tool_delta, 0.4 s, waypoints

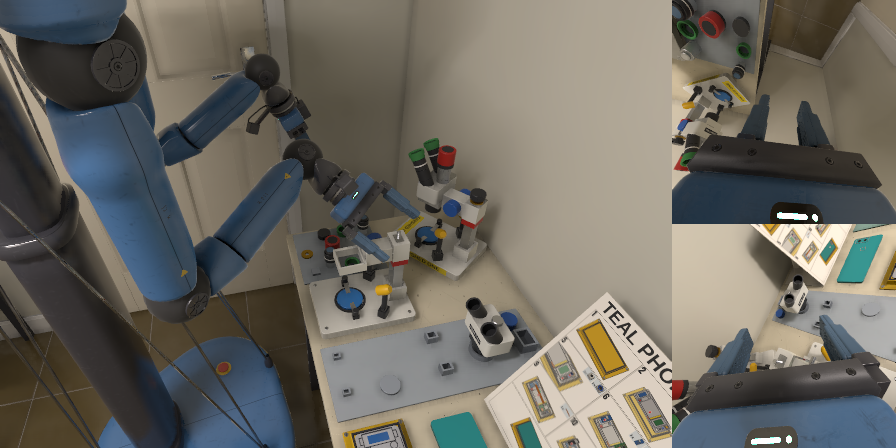R 107 563 630, 78 51 -36, -59 40 -70, 94. L -79 582 979, 38 92 14, -34 0 94, 40. Base. Camera 801, -1 65 76, 100 1 0

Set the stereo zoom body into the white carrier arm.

R513506530496481562500 L500500499500499500500 B500500500
